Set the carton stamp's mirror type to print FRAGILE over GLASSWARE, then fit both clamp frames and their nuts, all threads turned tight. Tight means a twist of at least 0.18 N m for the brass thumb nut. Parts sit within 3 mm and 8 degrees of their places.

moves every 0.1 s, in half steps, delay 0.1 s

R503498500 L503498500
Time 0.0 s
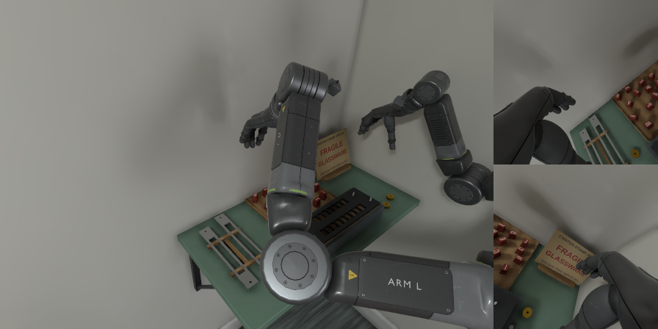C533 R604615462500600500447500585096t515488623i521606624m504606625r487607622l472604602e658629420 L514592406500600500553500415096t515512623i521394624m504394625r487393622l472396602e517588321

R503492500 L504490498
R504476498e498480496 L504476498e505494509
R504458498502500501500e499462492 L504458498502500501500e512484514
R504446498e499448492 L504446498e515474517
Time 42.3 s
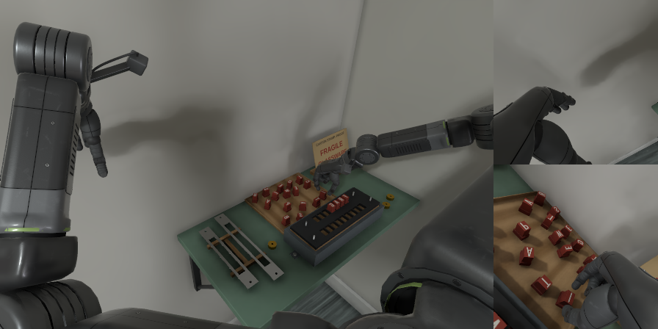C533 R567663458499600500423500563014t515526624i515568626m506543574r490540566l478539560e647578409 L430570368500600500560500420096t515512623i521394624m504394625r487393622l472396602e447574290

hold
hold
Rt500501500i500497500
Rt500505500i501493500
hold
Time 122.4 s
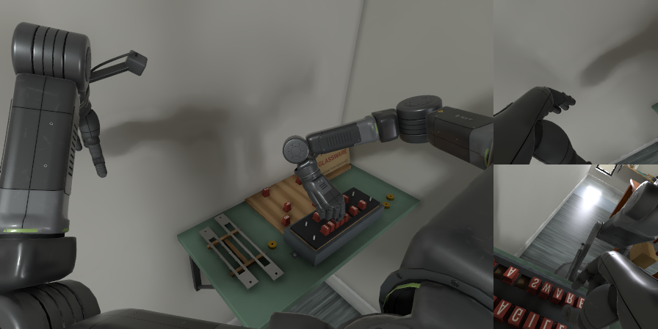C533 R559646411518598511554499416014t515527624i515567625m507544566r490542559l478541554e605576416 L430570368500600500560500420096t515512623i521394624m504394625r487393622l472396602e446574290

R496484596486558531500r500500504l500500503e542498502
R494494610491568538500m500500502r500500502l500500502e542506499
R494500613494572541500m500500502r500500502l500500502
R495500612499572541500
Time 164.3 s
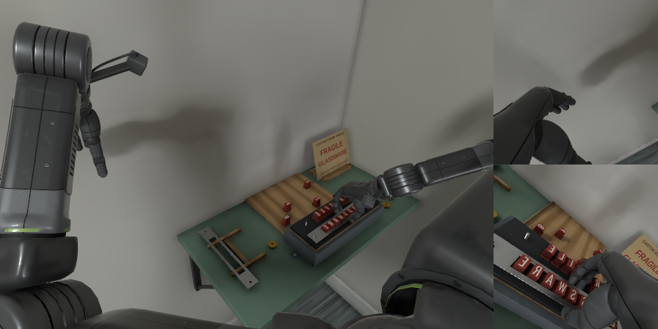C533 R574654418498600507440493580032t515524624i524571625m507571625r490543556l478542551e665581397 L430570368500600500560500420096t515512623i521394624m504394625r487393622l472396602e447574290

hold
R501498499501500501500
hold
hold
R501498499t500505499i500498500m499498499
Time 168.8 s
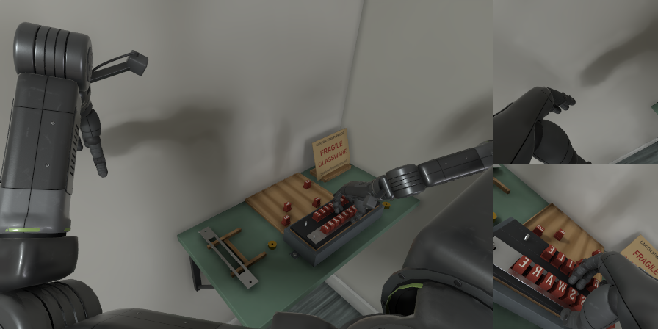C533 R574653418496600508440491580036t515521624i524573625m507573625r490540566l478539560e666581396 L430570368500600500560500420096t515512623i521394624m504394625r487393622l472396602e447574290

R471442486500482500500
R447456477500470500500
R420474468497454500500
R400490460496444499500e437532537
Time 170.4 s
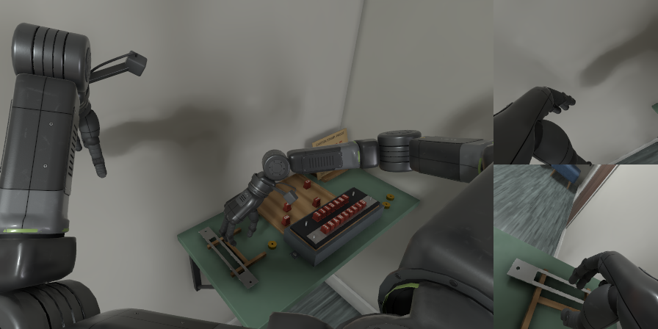C533 R493655395498600499413497451036t515521624i524573625m507573625r490540566l478539560e590595407 L430571368500600500560500420096t515512623i521394624m504394625r487393622l472396602e447574290

R470524496500486500500
R492510500501494501500
hold
hold
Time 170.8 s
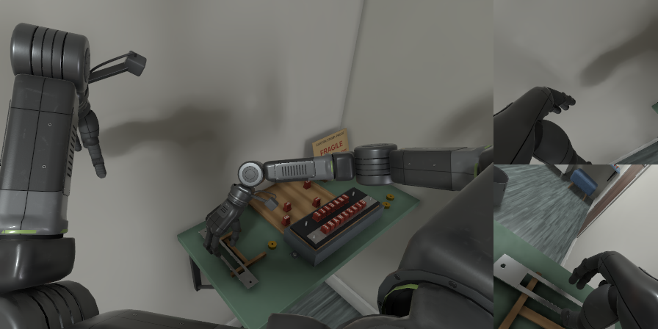C533 R484661394498600498420497440036t515521624i524573625m507573625r490540566l478539560e578598400 L430570368500600500560500420096t515512623i521394624m504394625r487393622l472396602e447574290

hold
hold
R503498500
R506498500
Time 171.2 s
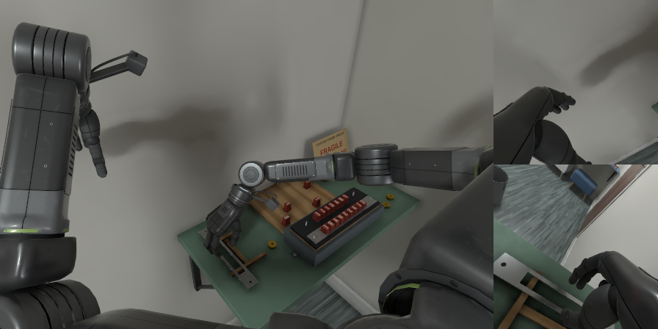C533 R485662394498600499420497440036t515521624i524573625m507573625r490540566l478539560e578598400 L430570368500600500560500420096t515512623i521394624m504394625r487393622l472396602e447574290

hold
hold
R503496500
hold
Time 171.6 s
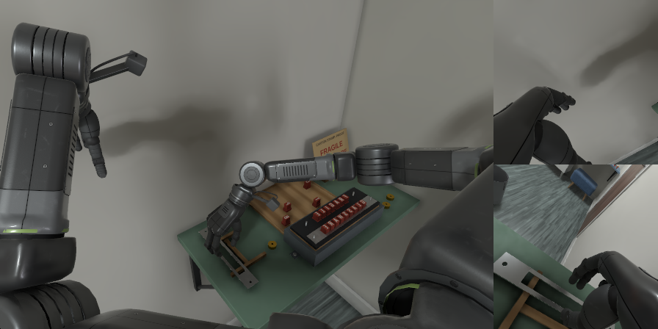C533 R485662394498600499420497440036t515521624i524573625m507573625r490540566l478539560e578598400 L430570368500600500560500420096t515512623i521394624m504394625r487393622l472396602e447574290

R503500500t500497500i500503500m500503500
R503512500
R503524500i500502500m500502500
R503528500
R501524499
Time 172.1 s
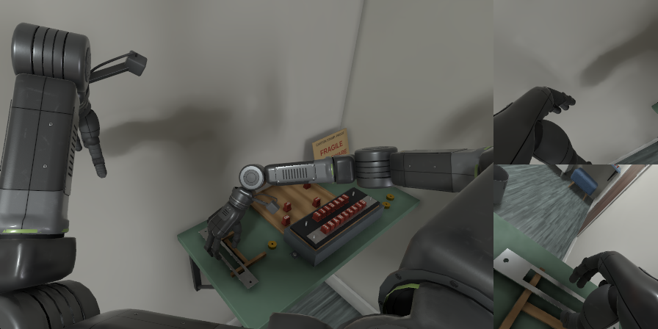C533 R485665394498600498420497440042t515519624i524575625m507575625r490540566l478539560e578599399 L430570368500600500560500420096t515512623i521394624m504394625r487393622l472396602e447574290

R501514499
R500502497
R497498494
R493498493
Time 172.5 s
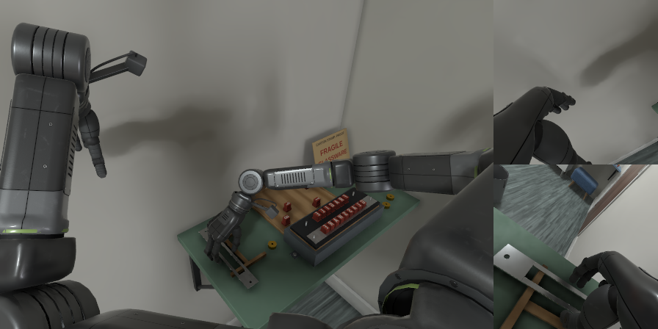C533 R485668394498600498420497440042t515519624i524575625m507575625r490540566l478539560e577601398 L430570368500600500560500420096t515512623i521394624m504394625r487393622l472396602e447574290

hold
R503498500
R504502501
R504504501
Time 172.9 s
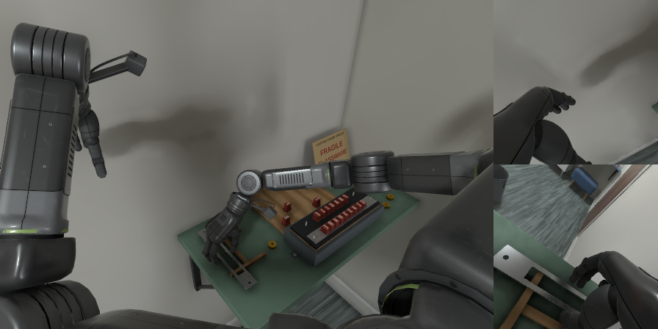C533 R484668394498600499420497440042t515518624i524575625m507575625r490540566l478539560e576601397 L430570368500600500560500420096t515512623i521394624m504394625r487393622l472396602e447574290

hold
hold
Rt500502500
Rt500506500i500495500m500495500
hold
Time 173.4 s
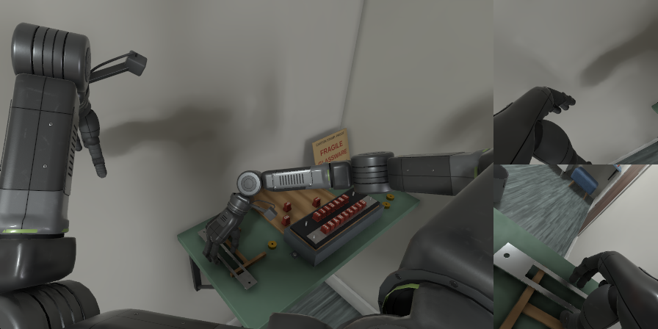C533 R484669394498600499420497440041t515519624i524575625m507575625r490540566l478539560e576601397 L430570368500600500560500420096t515512623i521394624m504394625r487393622l472396602e447574290

Rt500505500m500495500
Rt500499500i500495500m500495500
Rt500503500i500499500m500499500
Rt501508498i500498499m500498499r500500498l501500498
Rt501512497i499498499m500498498r500500497
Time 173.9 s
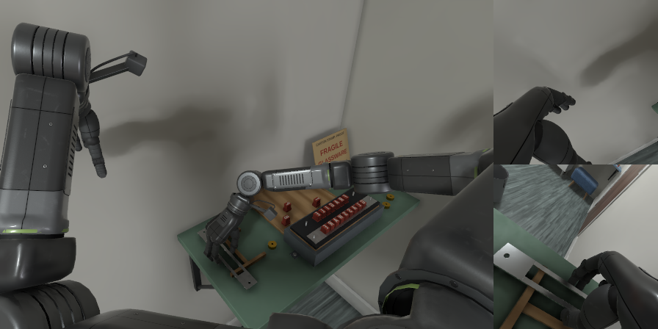C533 R484669394498600499420497440034t515521625i524570625m507570626r490540566l478539560e576601397 L430570368500600500560500420096t515512623i521394624m504394625r487393622l472396602e447574290

Rt501511498l501500497
Ri499494499m499494498r500500497
Rm499494499r500500497l501500497
hold
R504488499r500500497l500500498
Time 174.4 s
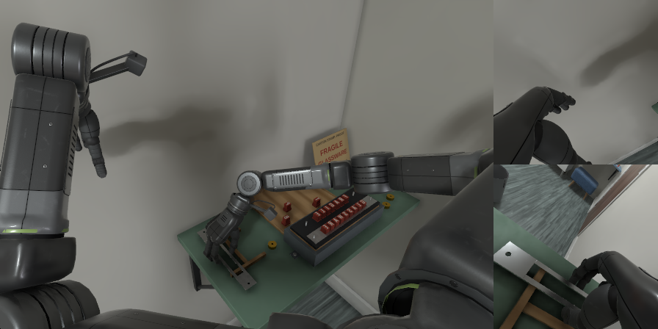C533 R484669394498600499420497440032t515524624i523571625m506571625r490540562l479539556e576601397 L430570368500600500560500420096t515512623i521394624m504394625r487393622l472396602e447574290

R504478499i500495499l500500498e503486511
R507458501500502500500
R514442503500506500500t500510498r500501497l500501498
R537430505501514499500
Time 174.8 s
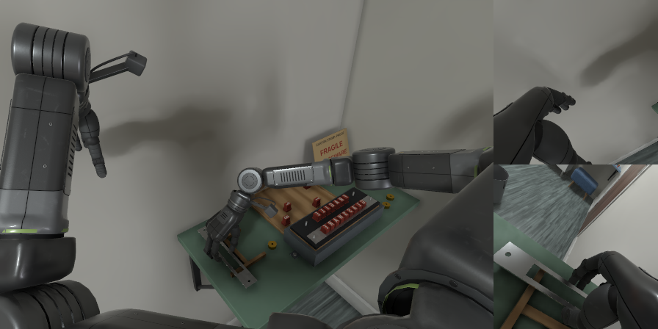C533 R484665394498600499420498440032t515523625i524570625m506570625r490540559l479539554e577599399 L430570368500600500560500420096t515512623i521394624m504394625r487393622l472396602e447574290

R561422509503524497500
R581420514501536496500
R592422517501542496500r500501499l500501499e604448550
R595426519500544494500e601446539
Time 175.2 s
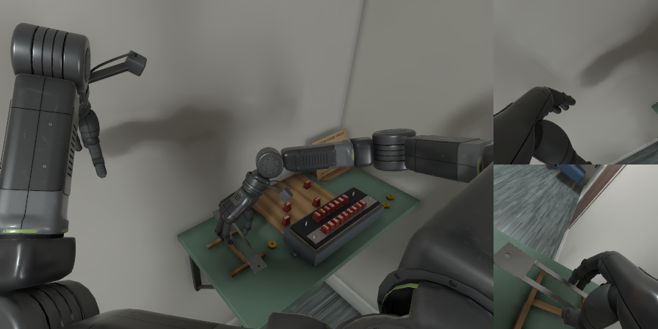C533 R495650396500600501411500455032t514523624i524570625m506570625r490541557l478540552e593591410 L430570368500600500560500420096t515512623i521394624m504394625r487393622l472396602e447574290

R595430519500546494500
R591446524500546494500r499502499
R588464527500546494500
R587480528498546493500
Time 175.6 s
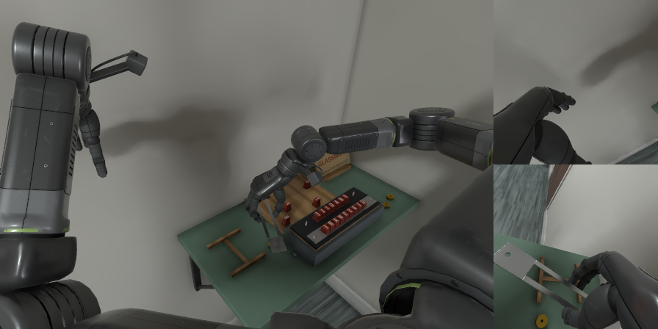C533 R515636401503600501401503486032t514523624i524570625m506570625r490542556l478541551e615582416 L430570368500600500560500420096t515512623i521394624m504394625r487393622l472396602e446574290

R585492529498546493500
R581498534498544493500
R579498537498544493500
R576498539497546494500
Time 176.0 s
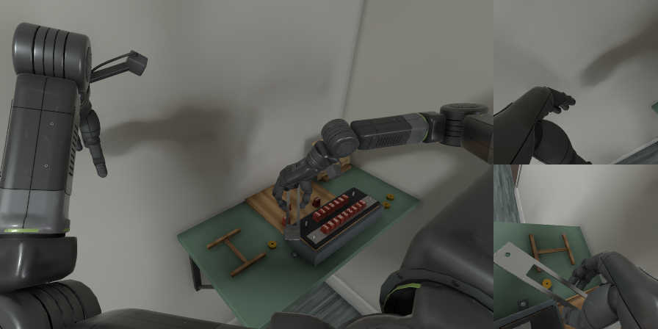C533 R533634407507600499402508519032t514523624i524570625m506570625r489543556l478541551e632579414 L430570368500600500560500420096t515512623i521394624m504394625r487393622l472396602e447574290

R576498542497546494500
R573502542497544494500e553482485
R570510545497544494500
R567526548497546494500
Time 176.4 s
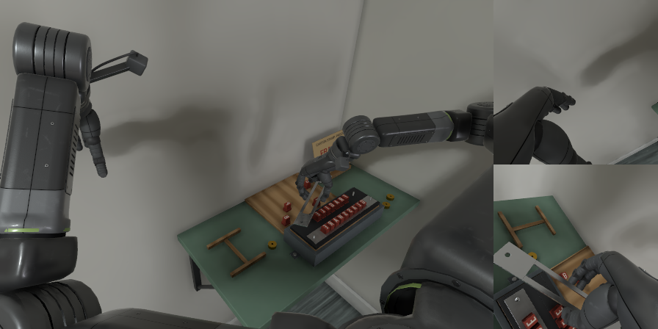C533 R549634416510599493414512550032t514523624i524570625m506570625r489543556l478541551e644576411 L430570368500600500560500420096t515512623i521394624m504394625r487393622l472396602e446574290

R565542548497544494500
R553554543499536496500
R540554533500528497500
R524542518500518497500
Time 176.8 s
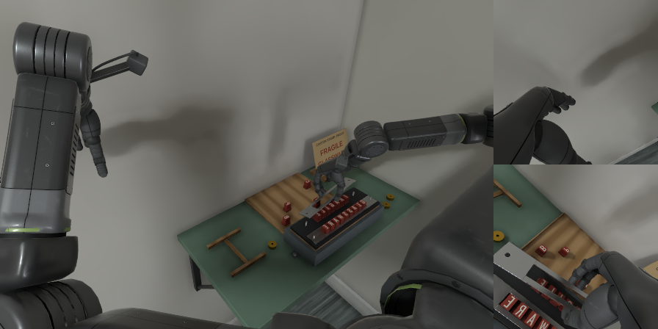C533 R562643426510599488434516573032t514523624i524570625m506570625r489543556l478541551e652577407 L430570368500600500560500420096t515512623i521394624m504394625r487393622l472396602e446574290

R510524507
R501510501500502500500
hold
hold
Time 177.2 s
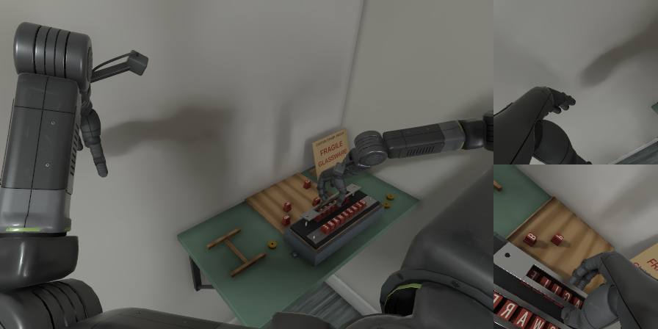C533 R566650429510599487441517579032t514523624i524570625m506570625r489543556l478541551e652579407 L430570368500600500560500420096t515512623i521394624m504394625r487393622l472396602e447574290

hold
R500496497
hold
R499496496
hold
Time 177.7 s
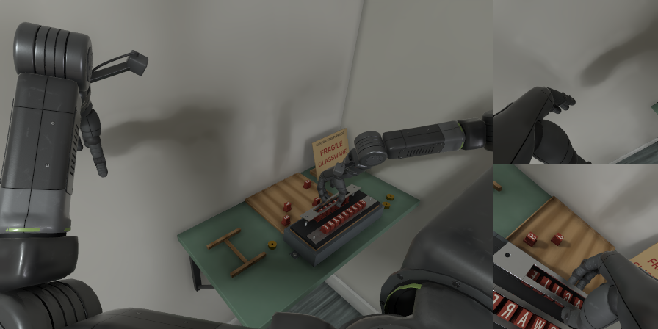C533 R566650429510599487441517579032t514523624i524570625m506570625r489543556l478541551e652579407 L430570368500600500560500420096t515512623i521394624m504394625r487393622l472396602e446574290

hold
R499496499
hold
hold
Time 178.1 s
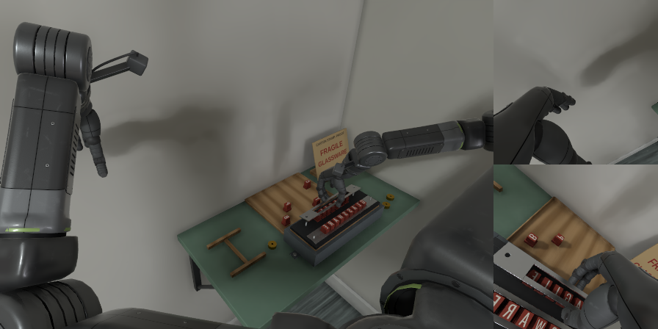C533 R565650429510599487441517579032t514523624i524570625m506570625r489543556l478541551e652579407 L430570368500600500560500420096t515512623i521394624m504394625r487393622l472396602e446574290

R501502499
R501506499500500497500
R501508499
R499508499
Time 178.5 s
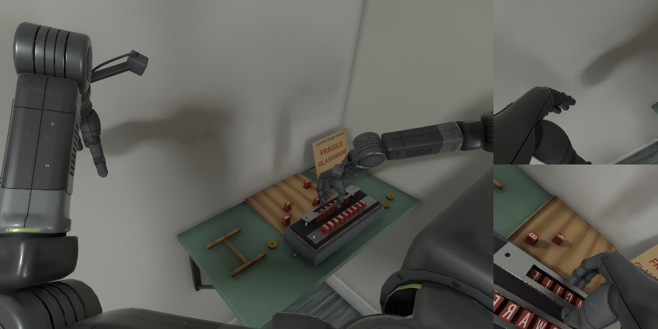C533 R565651429511598487441518579032t514523624i524570625m506570625r489543556l478541551e651579407 L430570368500600500560500420096t515512623i521394624m504394625r487393622l472396602e446574290

R500506497
R501502496
R506498494
R506496494503502503500
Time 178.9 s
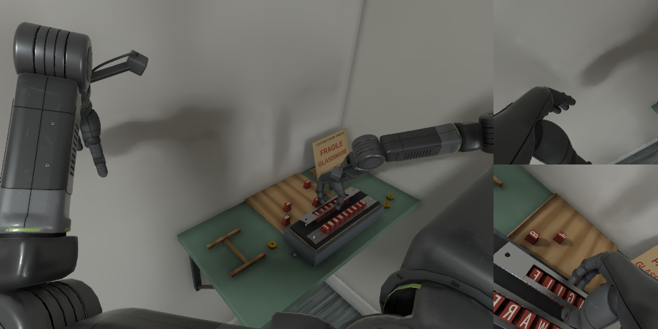C533 R565652429511598487441518579032t514523624i524570625m506570625r489543556l478541551e651580407 L430570368500600500560500420096t515512623i521394624m504394625r487393622l472396602e446574290

R506496494507502504500
R503498494510500507500
R503500494513500510500
R501500496514500511500
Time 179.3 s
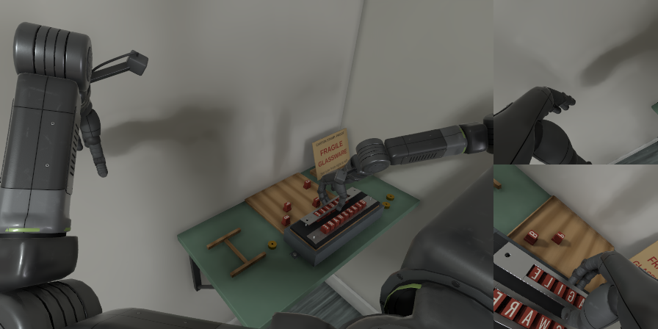C533 R566652428508599492441511580032t514523624i524570625m506570625r489543556l478541551e653580406 L430570368500600500560500420096t515512623i521394624m504394625r487393622l472396602e447574290

R501498496511500508500
R499498499
hold
hold
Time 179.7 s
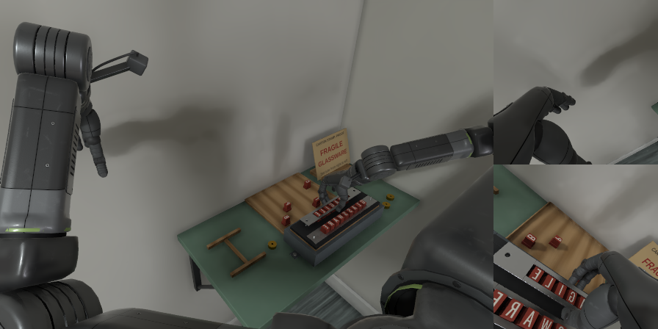C533 R566653428503600498441503580032t514523624i524570625m506570625r489543556l478541551e655581404 L430570368500600500560500420096t515512623i521394624m504394625r487393622l472396602e447574290

hold
R501496499
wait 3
R501498499501500501500
hold
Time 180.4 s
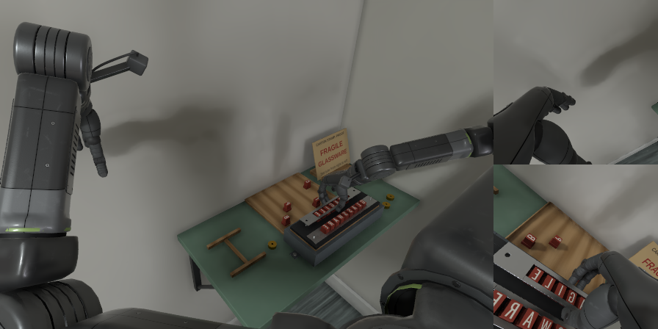C533 R566653428503600498441503580032t514523624i524570625m506570625r489543556l478541551e655581404 L430570368500600500560500420096t515512623i521394624m504394625r487393622l472396602e447574290

hold
R499498499
R499500499
hold
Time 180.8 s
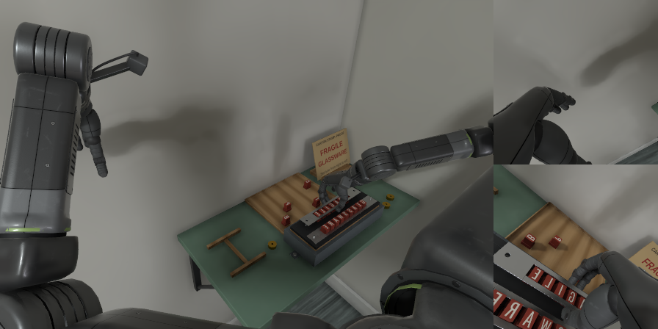C533 R566653428502600499441503580032t514523624i524570625m506570625r489543556l478541551e655581404 L430570368500600500560500420096t515512623i521394624m504394625r487393622l472396602e447574290

R503498497
R504498496499500499500
R501498496497500497500
R499498499497500497500
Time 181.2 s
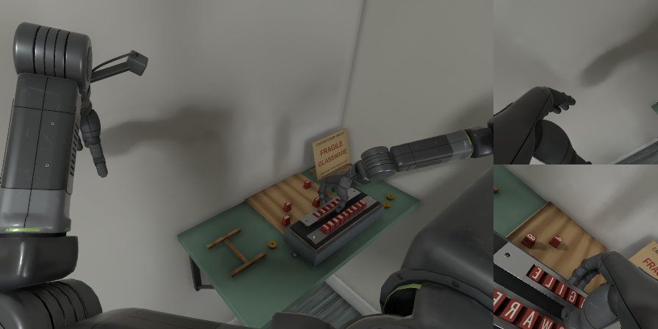C533 R566654428503600498441503580032t514523624i524570625m506570625r489543556l478541551e655581404 L430570368500600500560500420096t515512623i521394624m504394625r487393622l472396602e447574290

R499500501496500496500
R500500500493500496500
hold
hold
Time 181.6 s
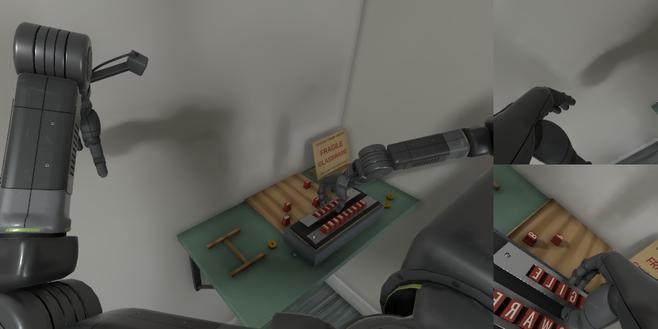C533 R566654428505600494441508580032t514523624i524570625m506570625r489543556l478541551e654581405 L430570368500600500560500420096t515512623i521394624m504394625r487393622l472396602e447574290

hold
hold
hold
R500498500
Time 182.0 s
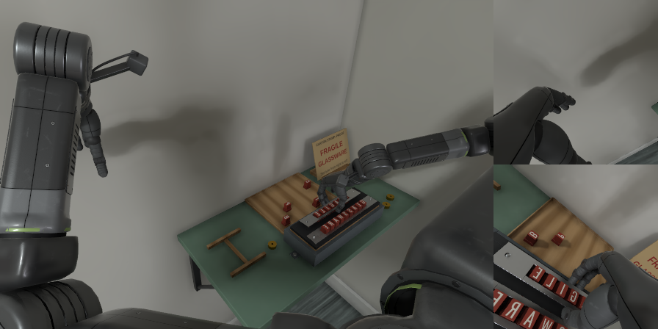C533 R566654428506600494441508580032t514523624i524570625m506570625r489543556l478541551e654581405 L430570368500600500560500420096t515512623i521394624m504394625r487393622l472396602e446574290

R501498501
R501498499
hold
hold
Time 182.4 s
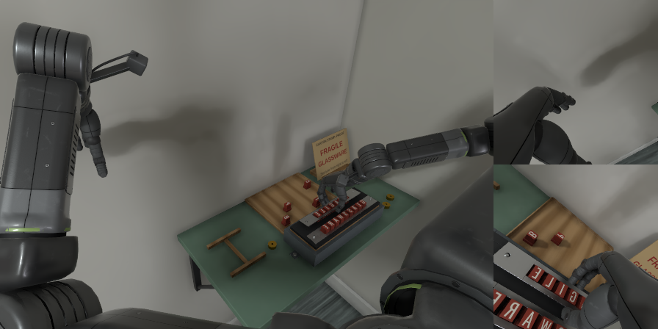C533 R566654428506600494441508580032t514523624i524570625m506570625r489543556l478541551e654581405 L430570368500600500560500420096t515512623i521394624m504394625r487393622l472396602e447574290

R500498500t501508499i499496500m501496499
Rt500503500i500499500m500499500e497494503
Rt500499500i500501500m500501500
Rt500499500
Rt500498500i500502500m500502500
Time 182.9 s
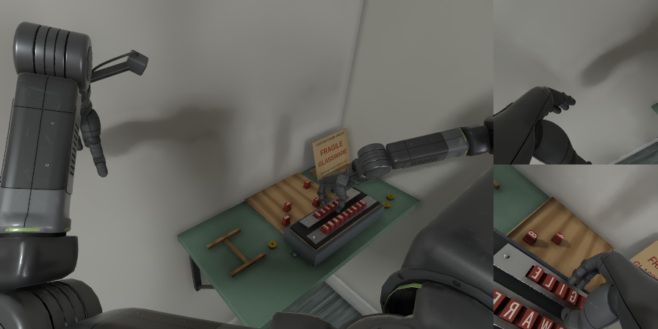C533 R566654428506600494441508580034t514522625i524571625m506571626r489543556l478541551e653580405 L430570368500600500560500420096t515512623i521394624m504394625r487393622l472396602e447574290

Rt500498500r500499502l500500502
Ri500501500r501497503l500499504
Rr500499505l500499503
R501490499r500499503l501498505
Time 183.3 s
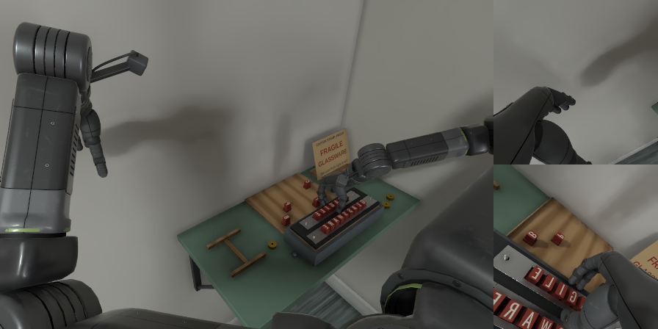C533 R566654428506600494441508580037t514521625i524573625m506573625r490542558l478541553e653580405 L430570368500600500560500420096t515512623i521394624m504394625r487393622l472396602e447574290

R501480499t501500500r500500502l501500503
R503462500r500501504
R509452505500502500500r500501504l500500502
R526460522503506500500
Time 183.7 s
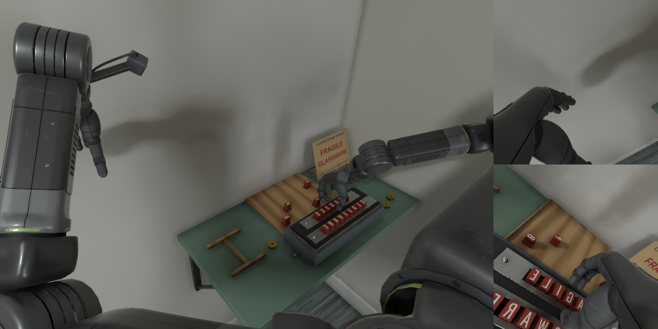C533 R566651429506600494441508580037t515521625i524572625m506573625r490541562l478540557e654579405 L430570368500600500560500420096t515512623i521394624m504394625r487393622l472396602e447574290

R546478539503510500500r500500502
R569490558503514503500r500499501l501500501
R583496569504516504500
R589500575504518504500l501500501
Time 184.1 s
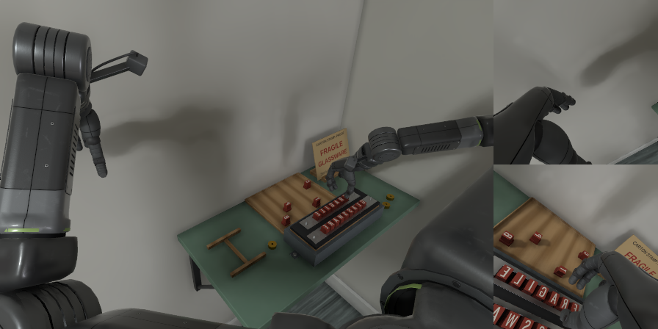C533 R575645437504600495446507584037t515521625i524572625m506573625r490542565l478540559e661574402 L430570368500600500560500420096t515512623i521394624m504394625r487393622l472396602e447574290

R589504575506520503500r500499501
R585520570506520503500
R578540566506516503500
R559560551504512501500
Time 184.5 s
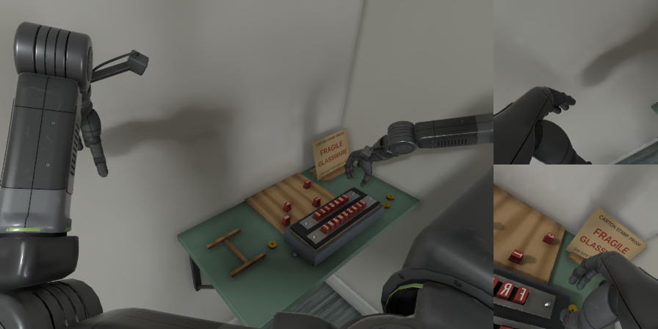C533 R593647453501600498458502591037t515521625i524572625m506573625r490540566l479540560e668570397 L430570368500600500560500420096t515512623i521394624m504394625r487393622l472396602e447574290

R539572532504508501500
R519560512501506501500
R507536501e490506507
R501516496e492504506
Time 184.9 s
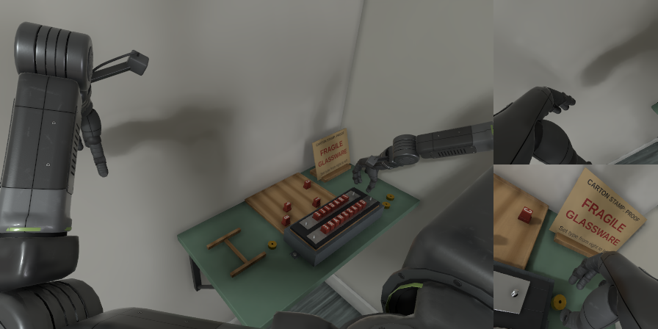C533 R602661461500600500464500593037t515521625i524572625m506573625r490540566l479540560e667574397 L430570368500600500560500420096t515512623i521394624m504394625r487393622l472396602e447574290

Re499500501
hold
hold
R499510499t500501500m500499500
